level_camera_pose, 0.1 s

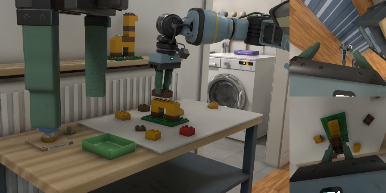R 62 195 1083, -7 100 5, -67 -1 -75, 30. L -61 62 300, 0 100 0, 16 0 99, 110. Base. Camera 1103, 1 20 98, 100 -3 0
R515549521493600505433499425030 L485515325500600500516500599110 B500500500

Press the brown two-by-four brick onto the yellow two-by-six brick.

R515549521493600505434499425000
